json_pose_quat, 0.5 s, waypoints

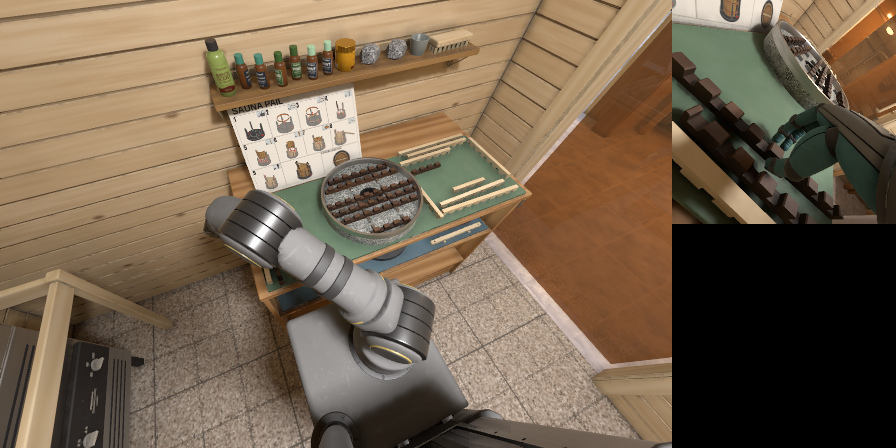R 445 144 36, 1 -7 -100, 7 -99 7, 19, tips 13 23 104, 21 55 106, 5 55 105. Base. Head -22 56. Camera 5 133 721, 51 -21 -83, -37 -93 0
{"arm": {"position": [0.445, 0.144, 0.036], "rotation": [0.036, 0.999, 0.037, 0.003], "gripper": 0.019, "thumb": [0.013, 0.023, 0.104], "index": [0.021, 0.055, 0.106], "middle": [0.005, 0.055, 0.105]}, "base": [0.000, 0.000, 0.000], "head": [-0.383, 0.983]}

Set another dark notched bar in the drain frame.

{"arm": {"position": [0.445, 0.143, 0.036], "gripper": 0.010, "thumb": [0.013, 0.027, 0.104], "index": [0.020, 0.048, 0.105], "middle": [0.005, 0.051, 0.105]}}
